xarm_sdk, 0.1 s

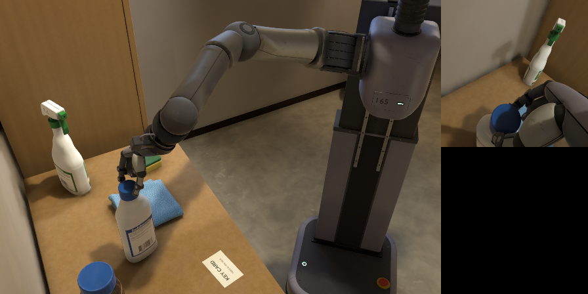R 585 -507 209, 49 -8 -87, -46 -87 -17, 22, tips 12 15 104, 13 62 105, 5 37 60, -9 34 54. Camera 1136 -120 839, -73 -25 -63, -30 95 -2
arm.set_servo_cartesian([584.9, -507.0, 209.5, -168.6, -27.5, -33.0])
arm.set_gripper_position(234)
arm.move_thumb(12.5, 14.7, 104.1)
arm.move_index(13.0, 62.4, 104.9)
arm.move_middle(5.1, 36.5, 60.4)
arm.move_ring(-8.5, 33.9, 53.6)

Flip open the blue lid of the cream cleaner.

arm.set_servo_cartesian([585.2, -505.8, 210.1, -173.9, -28.0, -30.6])
arm.set_gripper_position(68)
arm.move_thumb(15.1, 40.7, 97.2)
arm.move_index(15.9, 39.1, 98.0)
arm.move_middle(5.1, 36.6, 57.4)
arm.move_ring(-8.5, 33.9, 52.5)
